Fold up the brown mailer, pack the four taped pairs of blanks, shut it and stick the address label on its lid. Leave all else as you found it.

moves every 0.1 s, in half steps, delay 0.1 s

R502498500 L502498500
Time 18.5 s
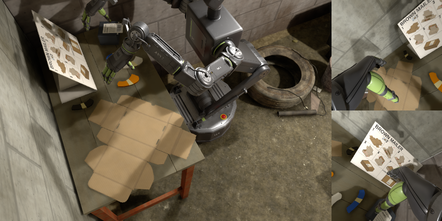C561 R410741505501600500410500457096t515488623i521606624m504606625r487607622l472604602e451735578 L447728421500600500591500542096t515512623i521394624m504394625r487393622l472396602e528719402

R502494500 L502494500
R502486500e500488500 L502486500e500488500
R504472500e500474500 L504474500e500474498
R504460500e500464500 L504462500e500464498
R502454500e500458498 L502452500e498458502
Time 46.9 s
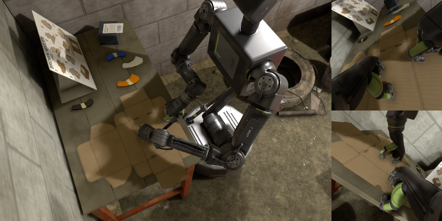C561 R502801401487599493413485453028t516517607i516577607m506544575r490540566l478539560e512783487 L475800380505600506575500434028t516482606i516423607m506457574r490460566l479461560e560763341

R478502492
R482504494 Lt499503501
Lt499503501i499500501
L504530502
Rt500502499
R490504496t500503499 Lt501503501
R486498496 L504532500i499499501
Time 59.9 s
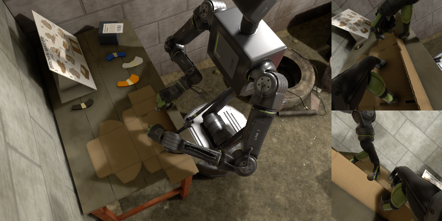C561 R487785405457584467433446449028t517517606i516577607m506544575r490540566l478539560e502776506 L488796377502600508565505424096t514512622i521395625m502395625r488393621l472397603e572762334

R464524502510482490500 L510530498
R510512512516482484500t498500499e472472520 Lt497496501m504513503
R550502528520482478500e480478516
R558514546522480478500e488480532
R541532562522480480500t500498500e494472556 L512530498t497495501m504511502
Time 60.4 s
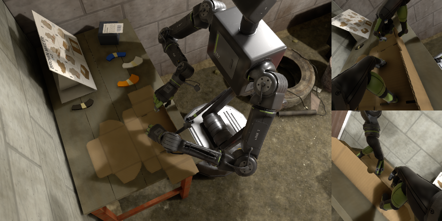C561 R492788411475593473437464431027t515518606i516577607m506544575r490540566l478539560e496769513 L488796377502600508566505425096t515512622i521395625m503396626r488393621l472397603e572762334

R509536578520482484500t500498500e491450586
R481528582516482488500t501499500 Lm503510502
R468514556510480492500
R464500520508476494500t501500500
R454488488504470496500 Lm502509502
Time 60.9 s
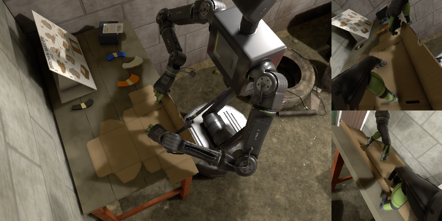C561 R489794427488598482449479416028t516517606i516577607m506544575r490540566l478539560e493754532 L488796377502600508565505425096t514512623i521395625m504396626r488393621l472397603e572762334

R448480468502466498500
R462482458500466500500 Lt498496501m502508502
R480488454500466500500 Lt498496500
R496490448496464500500t499500500
R508488444494464500500 Lm502507502
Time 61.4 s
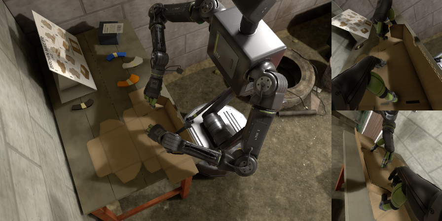C561 R481790416495598479479478405028t516517607i516577607m506544575r490540566l478539560e483745525 L488796377502600508565505424096t515511622i521395625m505395626r488393621l472397603e572762334

R524490446492466500500
R532494452492470500500 Lt498495501m502507502
R522496472494482500500e486490478
R506498492498494500500e494492494 Lt499495501
R500500500 Lm501506502
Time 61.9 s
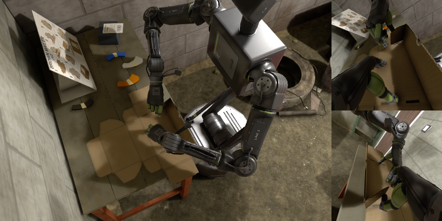C561 R487788406499596473500473404029t516516607i516577607m506544575r490540566l478539560e479743518 L488796377502600508565504424096t515511622i521395625m505395625r488393621l472397603e572762334

Lt499495501
Rt501501500
hold
R498500498 Lm501505502
hold
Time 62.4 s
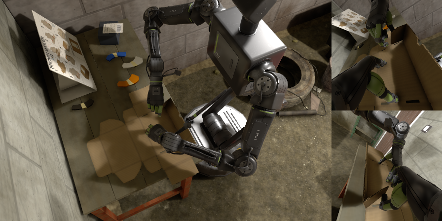C561 R487788406500596473500473404028t516517607i516577607m506544575r490540566l478539560e479743518 L488796377502600508565504424096t515511622i521395625m505395625r488393621l472397603e572762334

R500500498
R500500498
Lm501504502
Lt500496501
R502500498500498500500
R522500488496488500500t500500499
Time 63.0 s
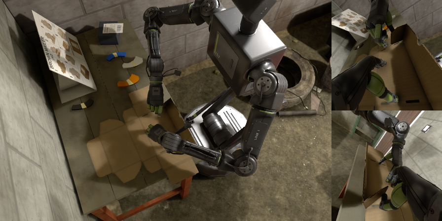C561 R487788406500596473500473404028t516517607i516577607m506544575r490540566l478539560e479744518 L488796377502600508565504424096t515511622i521395625m504395625r488393621l472397603e572762334

R544502478490478500500 Lm500503502
R554504480488476498500t500499499
R554506490488480498500t500499500
R546510498490484498500
R532510502494488498500
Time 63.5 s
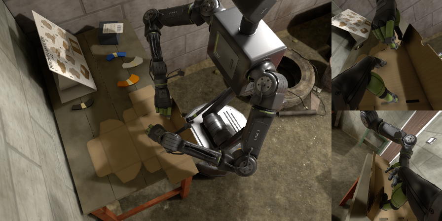C561 R499789402506593465516465408028t516517606i516577607m506544575r490540566l478539560e479746516 L489796377502600508565504424096t515511622i521395625m504394625r488393621l472397603e572762334

R490500504 Lt501496501
R444486506500498500500 Lm501502502
R422486519502498500500
R418492535506496500500
R416496533510494502500 Lm501502501
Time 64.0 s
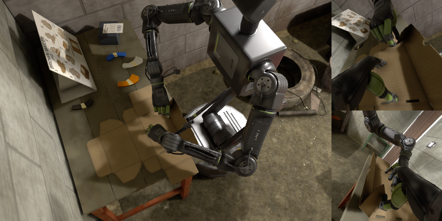C561 R489788405508593465521464409028t516517607i516577607m506544575r490540566l478539560e476736519 L489796377502600508565504424096t515511622i521395625m504394626r488393621l472397603e572762334

R412494527512494502500
R428494533512494502500 Lm500502501
R450498546512492504500 Lt501496501
R462506558510492504500
R467514566510492502500 Lt501496501
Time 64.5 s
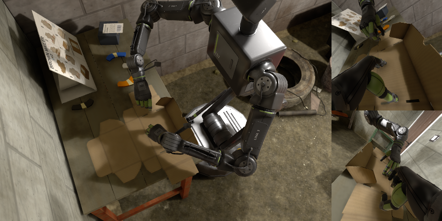C561 R471787417507597475528474407028t516517607i516577607m506544575r490540566l478539560e477734523 L489796377503600507565504424096t515511622i521395625m504394625r488393621l472397603e571762334

R467522572510492502500 Lm500501502
R467528576510492502500 Lt502496501
R469534580510492502500e516494532
R471538580508494502500e516494530
R482536552506496502500
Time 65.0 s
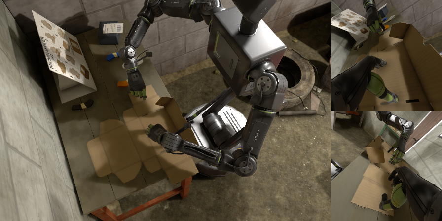C561 R462795438506598484535483408028t516517607i516577607m506544575r490540566l478539560e482733532 L489796377503600508565504424096t515511623i521395625m504394625r488393621l472397603e572762334

R494532520 Lt502497501
R500522498
R500516494
R502508490
R506508486
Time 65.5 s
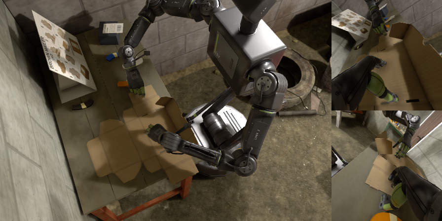C561 R460801442505599486536485408028t516517606i516577607m506544575r490540566l478539560e482735532 L489796377503600508565504424096t515510623i521395625m504394625r488393621l472397603e572762334

R508508482 Lt503497501
R508506484
Lm501500502
R506508490 Lm501500501
hold
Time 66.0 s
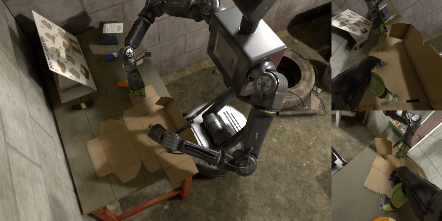C561 R461801441505599486536486408030t516515607i516577607m506544575r490540566l478539560e482735531 L488796377502600507565504424096t515511623i521395625m504394625r488393621l472397603e572762334

Rt500502499 Lm501499501
hold
Rt500503499
Lt503497500
Lm501499501
Lt503498500
Rt500503499
hold
Rt500504499
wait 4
Lt504498501
hold
Rt499504499
hold
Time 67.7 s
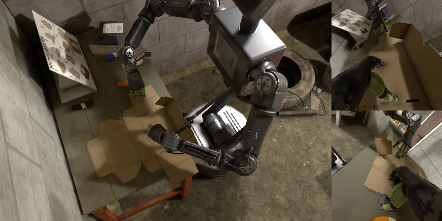C561 R461801441505599487536486408029t516516607i516577607m506544575r490540566l478539560e482735531 L488796377503600507565504424096t515511622i521395625m504394625r488393621l472397603e572762334

hold
hold
Lm501499502
Rt499505498
Lm501498502
hold
Rt499504499 Lm500498501
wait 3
Lm500497500
hold
hold
Rt499503499
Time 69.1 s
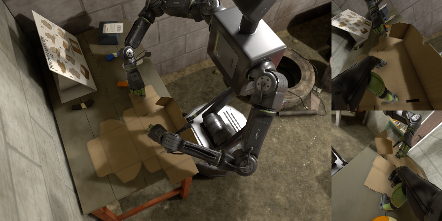C561 R461801441505599487536486408028t516517606i516577607m506544575r490540566l478539560e482735531 L489796377503600507565504424096t515511623i521395625m504394625r488393621l472397603e572762334

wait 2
Lm501497501
hold
R500500484498498498500
R494492480498496498500
R494484478492496496500t499503499
R498476482484496494500 Lm501496501
R504470486478498492500
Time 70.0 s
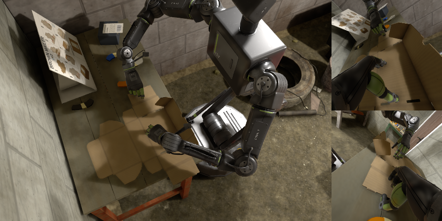C561 R460798439507598482537480409029t517516608i516577607m506544575r490540566l478539560e482736530 L488796376502600508565504424096t517512622i521395625m504394625r488393621l472397603e572762334

R506464486474500490500 Lt502497501
R510462482474500490500t498504497
R512462476478498490500
R518464466486498492500t497504498 Lt502496501
R522468456e490494488
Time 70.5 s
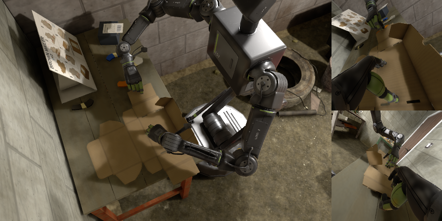C561 R461788436514592464535461415027t516518606i516577607m506544575r490540566l478539560e484737533 L489796376502600508565505424096t516512622i521395625m503395625r488393621l472397603e572762334

R526476444504498500500e480488476 Lt501495501
R529488438514500504500e474486466 Lm502495500
R527502436520500508500t499499500e472486458 Lm503495500
R525512438520500508500t499497501e470486450
R522520444518500506500t499495501
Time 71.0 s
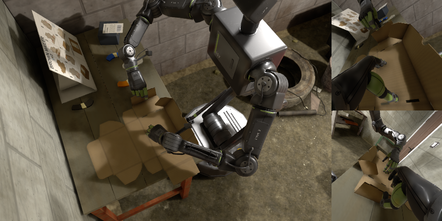C561 R468783422509597476537474411022t516523604i516577607m506544575r490540566l478539560e477732524 L489796376503600507565504424096t516511623i521395625m504392625r488393621l472397603e572762334

R520526452518500506500t499493502
R514518468510500504500t500495501 Lm502498501
Rt500496501
R502500500500500500500
R500500500 Lt500496501m501499501
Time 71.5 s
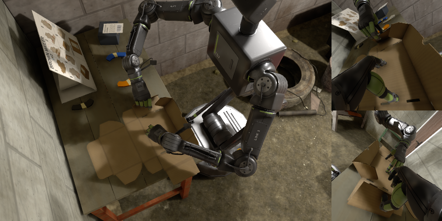C561 R471787416506599484537483409030t515515607i516577607m506544575r490540566l478539560e474731516 L489796376503600507565504424096t517511623i521395625m504392625r488393621l472397603e572762334

hold
Rt501501499 Lt499496501
hold
Lm501499501
Rt501501499
Lm501499501
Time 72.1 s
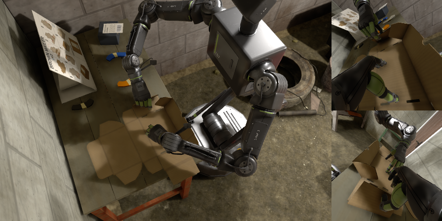C561 R471787416506599484538483409029t515516607i516577607m506544575r490540566l478539560e474731516 L489796376503600507565504424096t516511622i521395625m504393625r488393621l472397603e572762334

hold
Lt499495501m501500501
R480490502498498498500t501500500
R448474504496496498500 Lt498495501m501500502
R420474499494498498500
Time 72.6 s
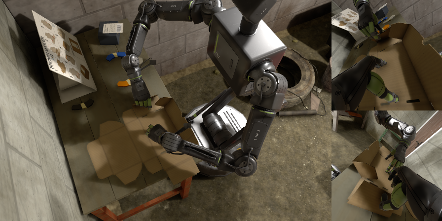C561 R468785416507598483538482409028t517517607i516577607m506544575r490540566l478539560e474731516 L489796376503600507565504424096t516511623i521395625m504392625r488393621l472397603e572762334

R404490493
R416508489e488502452 Lm502501502
R440518487502502502500
R466542484506502504500t499500500
R490574478508500504500 Lm501502501
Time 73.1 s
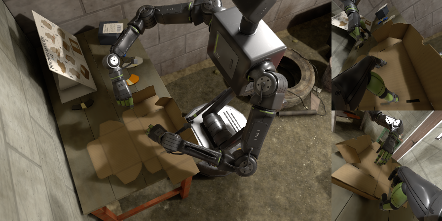C561 R448786414507598482538480410028t517517607i516577607m506544575r490540566l478539560e472734504 L489796376503600508565504424096t516511623i521395625m504392625r488393621l472397603e572762334

R502576482506500502500
R502552492 Lt498496501
R500528498
R502516498 Lm501503502
R504510494
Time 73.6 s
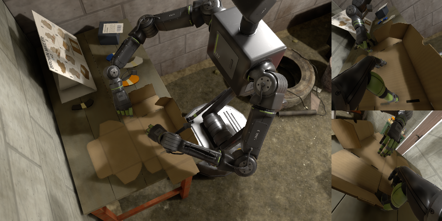C561 R447800411506599485538484409028t516517607i516577607m506544575r490540566l478539560e473740499 L488796377503600508565504424096t516511623i521395625m504393625r488393621l472397603e572762334

R506506490 Lt497496501
R508506486
R508506486
R508506490500500500500 Lm501503502
hold
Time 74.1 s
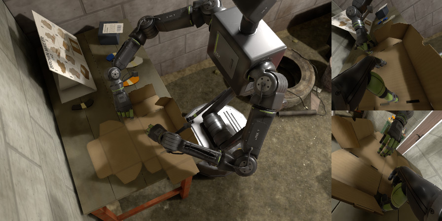C561 R448800409505599486538485409029t516516607i516577607m506544575r490540566l478539560e473740498 L489796377503600508565504424096t515511623i521395625m504393625r488393621l472397603e572762334

R506506492 Lm502503502
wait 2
R506500492t501502499 Lt498496500
R508494492t501503499
R508486492492500494500e500498506 Lm502504501
R508476492484500492500e502502514 Lt497495501
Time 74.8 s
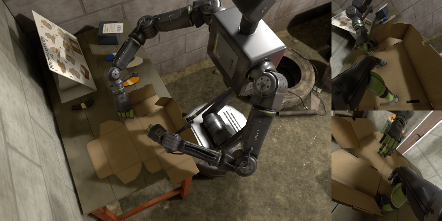C561 R448799409506599484538483409030t516515608i516577607m506544575r490540566l478539560e473739498 L488796377503600508565504424096t516512622i521395625m505393625r488393621l472397603e572762334

R508470492478498492500t501504498
R508468490474498490500 Lm501504502
R510464484476500488500t501504498
R514464480478500490500t500504498
R520466470486498494500 Lm501502503
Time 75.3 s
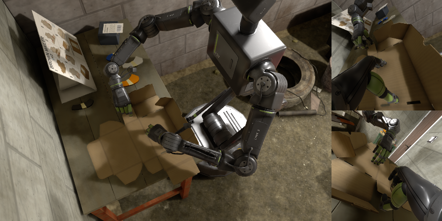C561 R449790407514592464535462415028t516518606i516577607m506544575r490540566l478539560e474742502 L488796377502600508565504424096t515513622i521395625m504395625r488393621l472397603e572762334

R524472462
R530478450508498502500
R530490446518500506500t501499500e484470464 Lm501501502
R530502444520500508500t501497501e486468458 Lm501500502
R528512450520500506500t501496502e490474452
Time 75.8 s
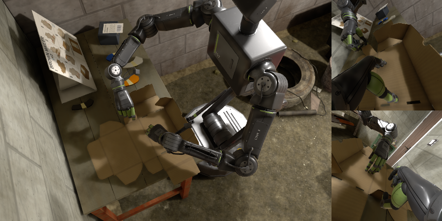C561 R455784396510595472537470412023t516522605i516577607m506544575r490540566l478539560e471736495 L489796377502600508565505424096t514511622i521395625m504394626r488393621l472397603e572762334

R518516470514500504500t501495502
Rt502493502
Rt501495501
Lt498496501m501501501
hold
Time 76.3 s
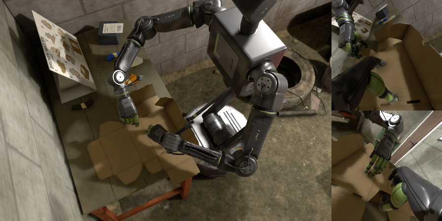C561 R457786392508597478538477410030t517515607i516577607m506544575r490540566l478539560e471734491 L489796376502600508565505424096t515511623i521395625m504394626r488393621l472397603e572762334

hold
Lm501500501
Rt500501499
Lt499496500
Rt499501499
Lm501499501
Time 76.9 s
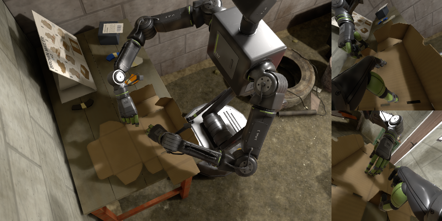C561 R457786392509597478537476410029t517516607i516577607m506544575r490540566l478539560e471734491 L489796376503600508565504424096t515511622i521395625m504394625r488393621l472397603e572762334

Rt499501499
R498502494496504498500
R498512480486516494500
R498520470480524492500 Lt499497501
R500520466480526494500 Lm501501502
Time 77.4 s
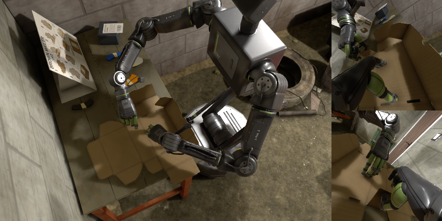C561 R457788388509595469527467409028t516517606i516577607m506544575r490540566l478539560e472739492 L489796376503600507565504424096t515511622i521395625m504393625r488393621l472397603e572762334

R502520464486526498500
R502526468492526500500
R502528474498520500500t500499500
R504526482504510500500
R502522490508502500500
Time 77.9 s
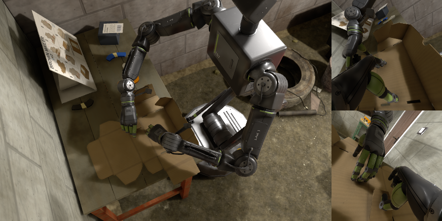C561 R458794380504593463509462408028t516517607i516577607m506544575r490540566l478539560e474743490 L489796376503600508565504424096t515511622i521395625m504394625r488393621l472397603e572762334

R502516496508500502500
R500492504504498502500e490480496 Lm500500501
R498452516502494500500
R494422528500490500500
R488414538500486500500
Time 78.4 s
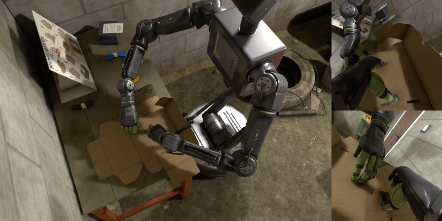C561 R457787383504594466514466407028t516517607i516577607m506544575r490540566l478539560e471736492 L489796376503600508565504424096t515511622i521395625m504394625r488393621l472397603e572762334

R484428550498486498500
R485452564496488498500
R491474576494490498500e507498566
R499482588492490498500e513502578
R503486596492490496500e521506584
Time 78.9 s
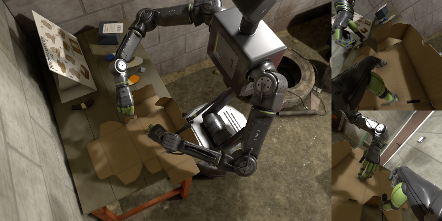C561 R455775401509592463523462411028t516517607i516577607m506544575r490540566l478539560e472733508 L489796377503600508565504424096t515511622i521395625m504394625r488393621l472397603e572762334

R507492600492492496500e527506584
R505494600492492498500e531504580
R503500596494490496500e531502570
R499504592494488496500 Lm501499502
R497506590494488496500
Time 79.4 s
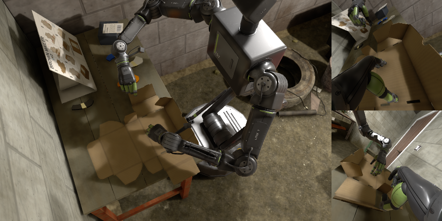C561 R456774428514589457530455416028t516517607i516577607m506544575r490540566l478539560e481734529 L489796377503600508565504424096t515511622i521395625m504394625r488393621l472397603e572762334

R495510590494490496500 Lt500497500
R495514590494490496500
R495514574496490498500
R498508534 Lm501500501
R498502506 Lt501498501
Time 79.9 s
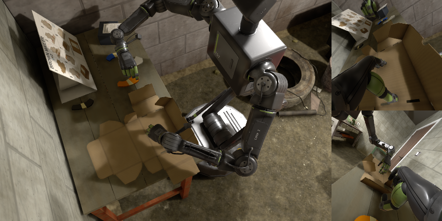C561 R456776448519587454535450421028t516517607i516577607m506544575r490540566l478539560e487735539 L489796377502600508565504424096t515510622i521395625m504393626r488393621l472397603e572762334

hold
Lm502501501
hold
R500500498
R500500496 Lm501501501
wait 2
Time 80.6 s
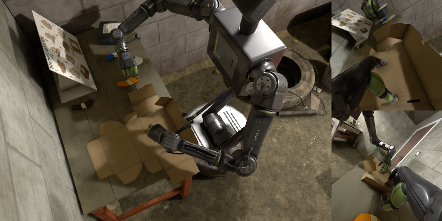C561 R456776448520587454535450421028t516517607i516577607m506544575r490540566l478539560e487735538 L488796377503600507565504424096t515510623i521395625m504393625r488393621l472397603e571762334

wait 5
Lm500502501
hold
Lt501498500
hold
hold
hold
Lm501503502
hold
hold
hold
Lm500504503
hold
hold
hold
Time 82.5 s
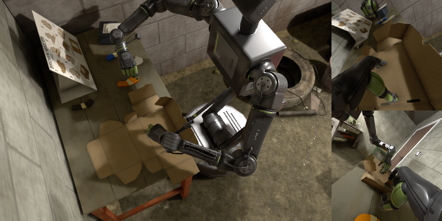C561 R456776448520587454535450421028t516517607i516577607m506544575r490540566l478539560e487735538 L489796377503600508565504424096t515510622i521395625m504393625r488393621l472397603e572762334

hold
hold
hold
hold
hold
Lm501505501
hold
hold
hold
Lm500505502
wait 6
Lm500506503
hold
hold
hold
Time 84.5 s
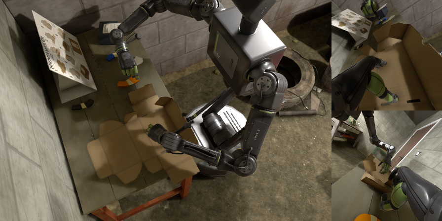C561 R456776448520587454535450421028t516517607i516577607m506544575r490540566l478539560e487735538 L488796377503600508565504424096t515510622i521395625m504393625r488393621l472397603e571762334

hold
hold
hold
hold
Lm501506502
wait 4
Lm500507502
Lm500507501
hold
hold
hold
Rt500500501i500501502
Rt501496507i500506509m500500509r500499504
Rt504488514i501516516m499508529r499501523l502496510
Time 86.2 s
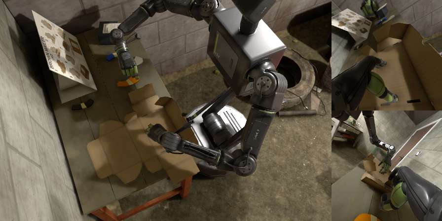C561 R456776448520587454535450421029t516517607i516578609m506543575r490540566l478539560e487735538 L488796377503600507565504424096t515511622i521395625m504393624r488393621l472397603e571762334

Rt500478515i502522514m498536546r497524549l500507535 Lm500507503
Rt496477509i504520507m498559539r496556551l495538547
Rt497483503i503511501m499553520r498566530l491566530
Rt500493500i503504499m500527504r500540507l493552510
Rt500497500m500511500r501518498l498527495
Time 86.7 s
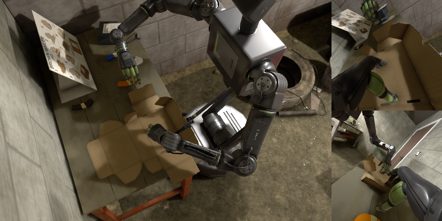C561 R456776448520587454535450421096t515489623i520605624m504600626r487597623l473586609e487735538 L488796377503600508565504424096t515511622i521395625m504393625r488393621l472397603e571762334

Rm500504500r500506499l500510495
R500498496t499503501i501499500m500497499r500498499l501502499
R512496468498498498500t500508502m500499499e490498488 L510528498
R527494432498496498500t500505502i500501500m500499500r500499500 L510526498
R529494426498496500500t500507501i500503499m500499500r500499500
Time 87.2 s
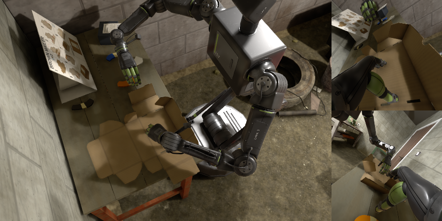C561 R457776443521586454536449421092t515493624i521598627m504603625r488601621l472600605e485735535 L488796377503600508565504424096t515511622i521395625m504393625r488393621l472397603e572762334

R524500442498496500500t500514502i500498500m500495500
R514530466496498498500t500499500i500501499m500499500r500498500
R510564480494500498500t500504501i500501500m500498501
R514570474494500498500t500492498i500506498m500500501 Lm501508502
R520554460m500499500e496528472
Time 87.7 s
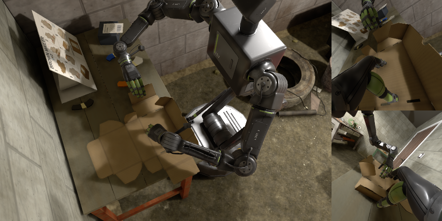C561 R463785432523584452537446424084t515499626i521596627m504600626r488600622l472600605e484743528 L488796377503600508565504424096t515510622i521395625m504393625r488393621l472397603e571762334

R520532458
R516514466504500502500
R514506474
R514504478
R510494486494500496500
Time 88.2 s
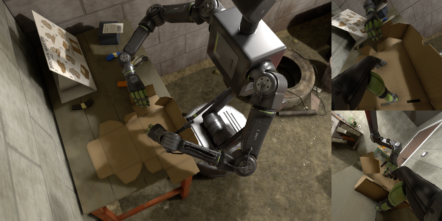C561 R467790423523585453537448423090t515493624i521596627m504600625r488600622l472600605e482745524 L488796377503600508565504424096t515510622i521395625m504393625r488393621l472397603e571762334

R506478494486500494500
R502462498478500490500t501503501
R502452498472500486500t501505502e518526504
R504450496470500486500t501506502e522536500 Lt500497501
R506452492470500486500t501508502e524540496
